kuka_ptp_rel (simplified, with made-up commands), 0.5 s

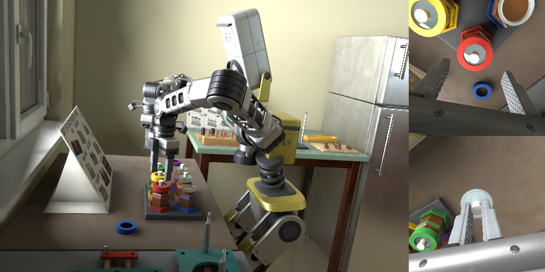R joints 107 48 -99 116 -78 89 -97, 386 -175 152, 0 0 -100, -28 -96 0, 14. L joints 132 42 -127 123 -67 69 95, 355 162 147, 1 0 -100, -47 88 -1, 74. Torso joints 299. Base. Camera 438 1290 544, -18 -96 -23, -98 16 10

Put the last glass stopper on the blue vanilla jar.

R: PTP_REL {A1 1.54, A2 -23.13, A3 3.22, A4 -0.63, A5 4.22, A6 -3.83, A7 21.99}
R: GRIP(5.8)
L: PTP_REL {A1 -13.98, A2 7.77, A3 1.44, A4 -16.56, A5 -8.63, A6 2.68, A7 22.24}
SET_torso({t1 2.0})
